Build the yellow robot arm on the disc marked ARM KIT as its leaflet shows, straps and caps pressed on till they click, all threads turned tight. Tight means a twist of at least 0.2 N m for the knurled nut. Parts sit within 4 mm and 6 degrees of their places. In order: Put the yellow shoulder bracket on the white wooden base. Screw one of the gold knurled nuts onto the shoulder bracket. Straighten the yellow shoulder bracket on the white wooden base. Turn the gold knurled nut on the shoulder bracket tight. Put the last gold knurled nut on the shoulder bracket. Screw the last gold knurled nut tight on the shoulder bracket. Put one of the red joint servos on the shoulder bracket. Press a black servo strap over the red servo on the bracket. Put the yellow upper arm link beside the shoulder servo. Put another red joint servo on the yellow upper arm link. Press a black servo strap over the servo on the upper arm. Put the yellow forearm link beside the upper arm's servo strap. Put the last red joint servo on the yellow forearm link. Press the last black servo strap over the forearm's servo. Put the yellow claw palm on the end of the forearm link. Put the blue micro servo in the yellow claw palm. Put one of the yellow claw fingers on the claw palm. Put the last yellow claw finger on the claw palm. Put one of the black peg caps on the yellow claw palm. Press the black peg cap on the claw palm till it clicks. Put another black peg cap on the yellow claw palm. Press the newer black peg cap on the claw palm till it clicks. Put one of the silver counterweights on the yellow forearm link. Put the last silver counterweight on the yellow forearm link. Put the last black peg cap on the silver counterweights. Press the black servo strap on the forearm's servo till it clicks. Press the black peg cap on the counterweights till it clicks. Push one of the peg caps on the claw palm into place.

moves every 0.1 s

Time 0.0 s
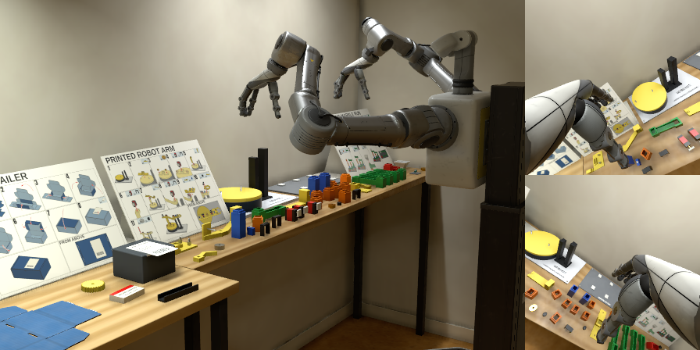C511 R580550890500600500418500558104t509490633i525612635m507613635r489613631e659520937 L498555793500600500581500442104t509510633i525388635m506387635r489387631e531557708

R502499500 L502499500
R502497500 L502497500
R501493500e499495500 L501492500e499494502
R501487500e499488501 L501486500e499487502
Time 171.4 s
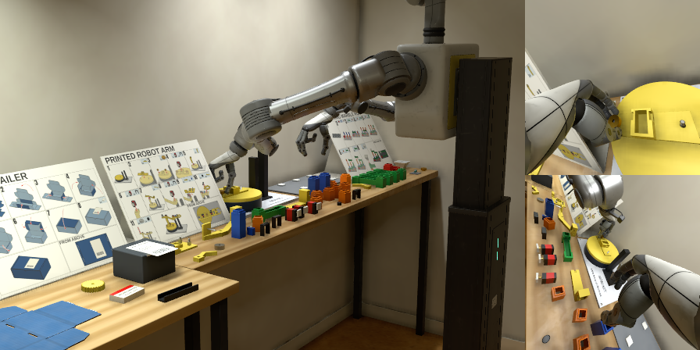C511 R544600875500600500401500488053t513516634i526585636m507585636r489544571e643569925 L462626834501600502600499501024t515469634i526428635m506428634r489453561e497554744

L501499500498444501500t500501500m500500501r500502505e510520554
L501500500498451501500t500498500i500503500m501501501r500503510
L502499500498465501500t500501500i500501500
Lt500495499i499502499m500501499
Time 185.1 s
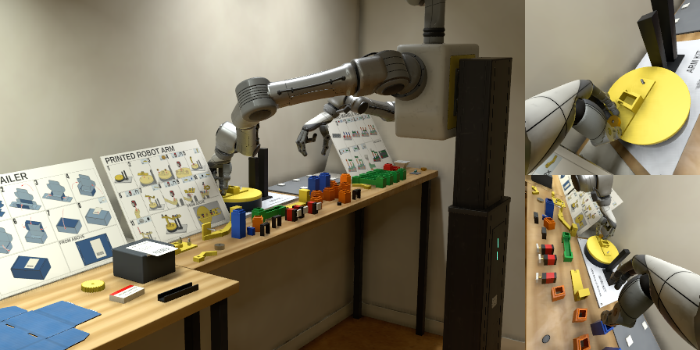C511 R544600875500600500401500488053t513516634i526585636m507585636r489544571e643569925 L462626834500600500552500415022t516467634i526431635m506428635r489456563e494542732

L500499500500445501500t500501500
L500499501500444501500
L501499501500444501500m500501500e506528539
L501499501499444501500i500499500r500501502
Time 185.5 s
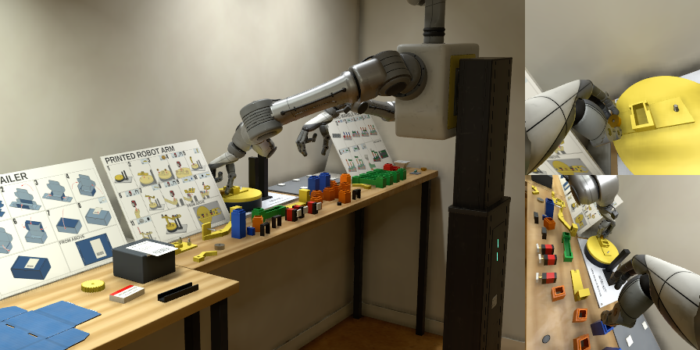C511 R544600875500600500401500488053t513516634i526585636m507585636r489544571e643569925 L462626834501600501598499480024t515468634i526429635m506428635r489456563e497555741

L501499501499444501500t500501500m501501500r500501504e509521554
L501499501498446501500t500500501i500501500r500501507
L502498501498458501500t500498500i500504500m501504500r500500506
L502498500498474501500t500496499i499502500m500501500r500500503
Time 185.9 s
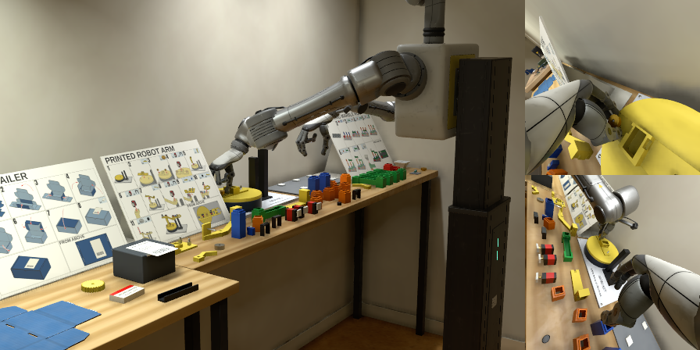C511 R544600876500600500401500488053t513516634i526585636m507585636r489544571e643569925 L462626835500600502585499552023t515468634i526430635m507428635r489457570e502564760

L502499499498495501500t501491497i499504499m500505498r500499498
L502499499499515500500t501486496i499506498m499507497r500500497e495493491
L501498498500534500500t501486496i499508498m500508497r500500497
L501498498500548500500t501487496m500509497r500500497
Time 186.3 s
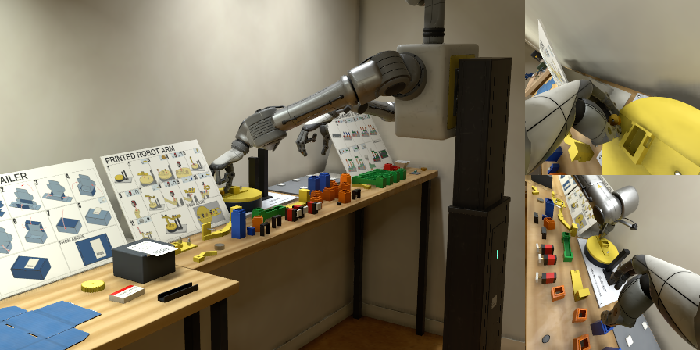C511 R544600876500600500401500488053t513516634i526585636m507585636r489544571e643569925 L462626835500600500593500536018t516465633i526431635m506429635r489457568e500562756

L501498498500554500500t501487496r500500497e489479454
L501499499501556500500t500487496r500500497
L501498499501556499500t500487496r500499497e494476460
L501498499501556499500t500487496m500508497r500499497
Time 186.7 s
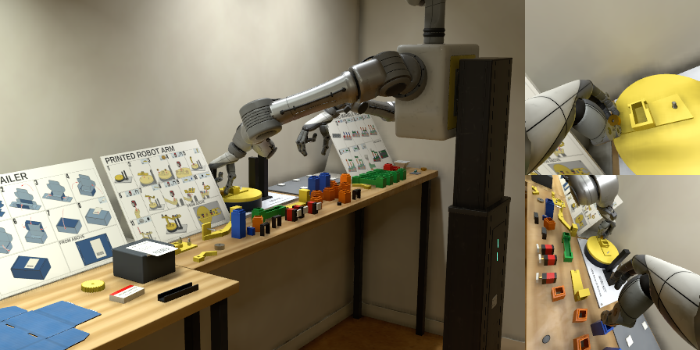C511 R544599875500600500401500488053t513516634i526585636m507585636r489544571e643569925 L462626834500600499590500457018t516465633i526432635m507430635r489456564e496552737

L501499499501556499500t500488496r500499497e493467482
L502499499502554499500t500488496i499505498m500507497r500499498
L501498500502541499500t500488497
L501498500502526500500t500488496r500498499e492465518
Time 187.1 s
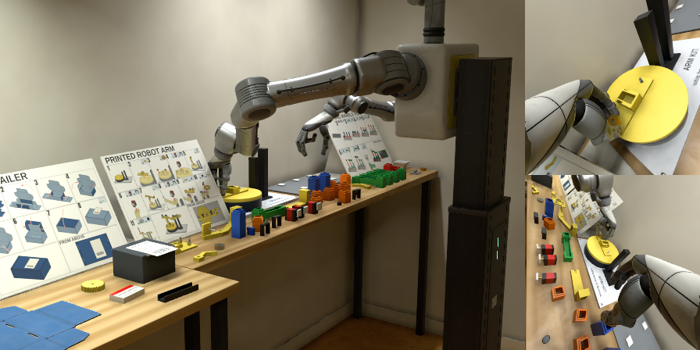C511 R544600875500600500401500488053t513516634i526585636m507585636r489544571e643569925 L462626834500600499536499407018t516465633i526432635m507430635r489455561e493537734

L501497500501513500500t500486496i499506499
Lt500485496
Lt500486496i499506498m499508498
L501498500t500486496i499505498m499507498
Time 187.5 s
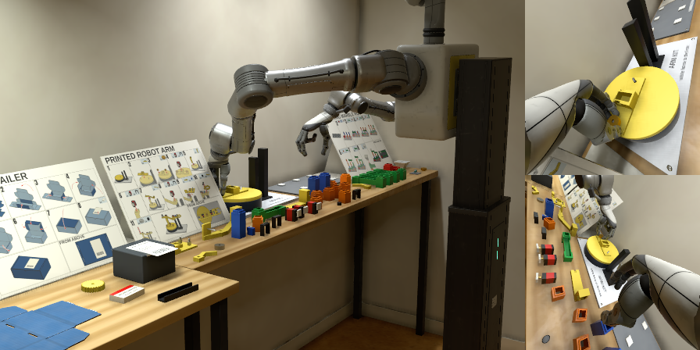C511 R544600875500600500401500488053t513516634i526585636m507585636r489544571e643569925 L462626834500600500525500403018t516465634i526433635m507430635r489453560e492531737

Lt500490497i499504499m500506498
L501498500500501500500t500496499i500502500m501502499
L501498500500500500500t500501500i500500501m501500500
L502499500500491500500i500499500m500499500
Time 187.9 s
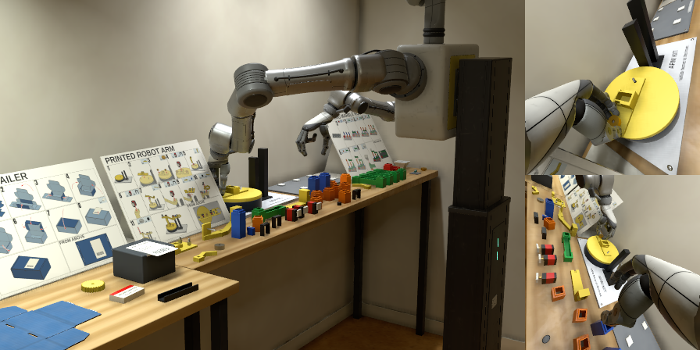C511 R544600875500600500401500488053t513516634i526585636m507585636r489544571e643569925 L462626834500600500525500403020t516467634i526432636m507430635r489453560e492530737

L502500500500479500500
L502500500500464500500t500500499i500498500m500498500
L501499500500452501500i500498500
L501499500500446501500m500499499e509540513
